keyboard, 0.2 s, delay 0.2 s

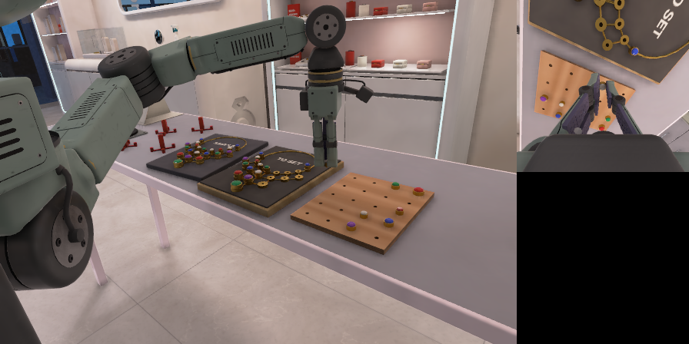R 116 267 653, 1 100 0, 32 0 95, 10. Base. Camera 346, -3 40 91, 100 9 0

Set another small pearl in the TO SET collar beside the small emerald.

> a33 f1 w20 x10
